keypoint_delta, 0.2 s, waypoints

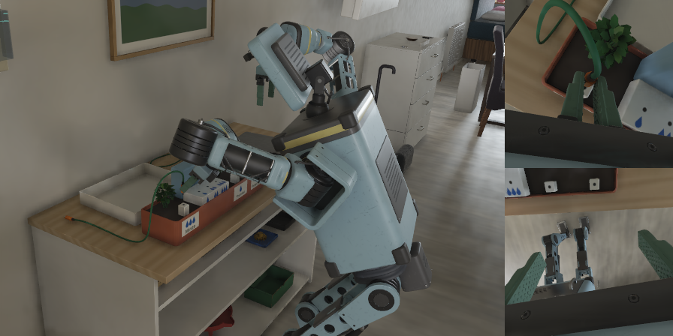R 75 519 1823, 0 100 0, 35 0 94, 110. L -170 725 1495, -61 78 15, 22 -1 98, 12. Base. Camera 905, 2 40 92, 100 -5 0

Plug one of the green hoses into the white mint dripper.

R500500500 L501519501497500486503500510 B500500500
